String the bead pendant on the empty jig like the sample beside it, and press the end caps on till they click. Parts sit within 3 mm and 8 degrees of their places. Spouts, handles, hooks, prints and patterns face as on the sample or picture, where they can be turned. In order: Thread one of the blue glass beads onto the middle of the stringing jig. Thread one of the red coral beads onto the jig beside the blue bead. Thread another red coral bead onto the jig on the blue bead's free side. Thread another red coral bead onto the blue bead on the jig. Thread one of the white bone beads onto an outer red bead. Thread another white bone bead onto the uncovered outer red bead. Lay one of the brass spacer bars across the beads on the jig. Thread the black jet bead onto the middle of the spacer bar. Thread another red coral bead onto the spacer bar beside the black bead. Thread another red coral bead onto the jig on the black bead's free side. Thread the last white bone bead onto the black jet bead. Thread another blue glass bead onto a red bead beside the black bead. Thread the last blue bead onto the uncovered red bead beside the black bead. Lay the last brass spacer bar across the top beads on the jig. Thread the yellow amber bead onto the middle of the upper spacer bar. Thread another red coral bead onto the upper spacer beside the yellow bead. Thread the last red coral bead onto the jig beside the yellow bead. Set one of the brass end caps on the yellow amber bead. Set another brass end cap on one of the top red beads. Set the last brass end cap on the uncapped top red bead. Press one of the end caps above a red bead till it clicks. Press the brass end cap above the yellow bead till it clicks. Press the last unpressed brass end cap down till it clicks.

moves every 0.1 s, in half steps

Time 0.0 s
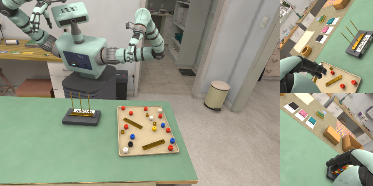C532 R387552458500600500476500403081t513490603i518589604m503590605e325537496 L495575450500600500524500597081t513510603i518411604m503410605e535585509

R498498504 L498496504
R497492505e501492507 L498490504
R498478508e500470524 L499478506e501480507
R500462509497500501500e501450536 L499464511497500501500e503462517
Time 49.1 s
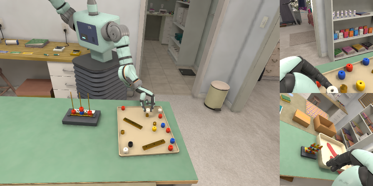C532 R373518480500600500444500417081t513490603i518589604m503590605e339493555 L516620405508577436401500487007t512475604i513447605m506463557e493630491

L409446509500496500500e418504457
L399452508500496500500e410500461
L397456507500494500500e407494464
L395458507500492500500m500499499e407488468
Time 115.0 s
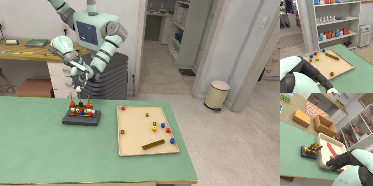C532 R372518480500600500444500417081t513490603i518589604m503590605e339493555 L443593398500577436400500500007t514474605i513448605m506463554e437615473

L500510502
L502516504
L502530504t499493498
L500544502
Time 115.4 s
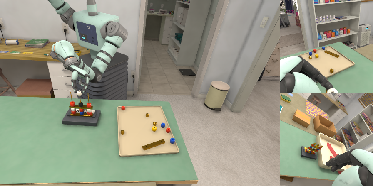C532 R372518480500600500444500417081t513490603i518589604m503590605e339493555 L443599398500576436400500500007t513474605i513448605m506463554e439618475

L500548502e522524516
L500544502t501495499i501505499e523520514
L502526502t500498500i500502500
L500508504t501501500i500499500
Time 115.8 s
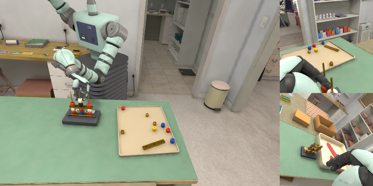C532 R372518480500600500444500417081t513490603i518589604m503590605e339493555 L443608398500576436400500500008t512475605i513448606m506463554e443622479

hold
Lt501502500i500498500
Lt500503500i500498500
Lt500504500i500496500
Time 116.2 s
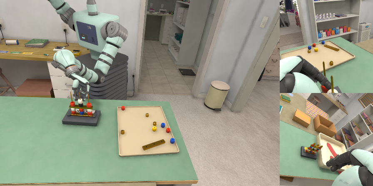C532 R372518480500600500444500417081t513490603i518589604m503590605e339493555 L443608398500577436400500500011t513477605i513446606m506463554e443622479

Lm500501502
Li500497500m500500505
hold
L501488512m499500505
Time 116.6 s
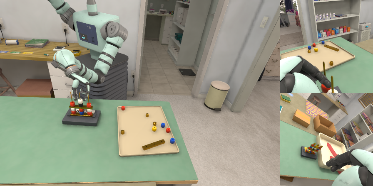C532 R372518480500600500444500417081t513490603i518589604m503590605e339493555 L443608398500577436400500500015t513480605i513442606m506463558e443622479

L502476524t500501500i500498500m499500504
L503470532500498500500t500502500i500497500m500501503
L510470535m500500502
L539478530500494500500
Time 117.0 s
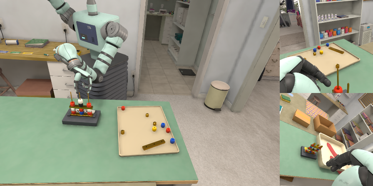C532 R372518480500600500444500417081t513490603i518589604m503590605e339493555 L445602405500577436400500499017t513481605i513439606m505464561e440622481

L568490521500488500500m500500501
L589504511500484500500e541516494
L598512504500482500500e551516491
L599516500500480500500e549512493
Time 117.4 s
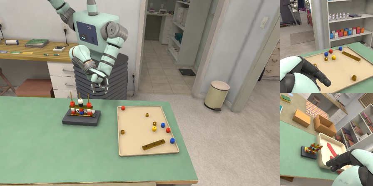C532 R372518480500600500444500417081t513490603i518589604m503590605e339493555 L465604407508577436401499487018t513482605i513439606m505464562e447625481

L597518500500476498500e545508495
L595520498500474498500e543506492
L595520496500472500500e541504488
L595520494500472500500e542500486
